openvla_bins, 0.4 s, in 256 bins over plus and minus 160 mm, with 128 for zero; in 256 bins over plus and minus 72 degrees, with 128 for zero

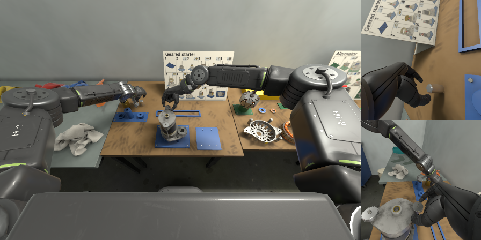R -55 -60 549, -28 83 49, -83 -46 31, 20, tips 12 17 104, 13 62 105, 5 37 62, -8 33 56, -18 33 50. L -252 -136 767, -29 32 90, -62 66 -43, 21, tips 13 -16 104, 13 -63 106, 5 -37 63, -8 -34 56, -18 -33 50. Base. Head 0 56. Camera 629, 0 -56 -83

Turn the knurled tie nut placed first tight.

127 128 128 128 127 127 44 128 132 128 128 124 128 128 128 128 128 128 128 128 128 128 128 128 128 128 128 128 65 128 128 128 128 128 128 128 128 128 128 128 128 128 128 128 128 128 128 128 128
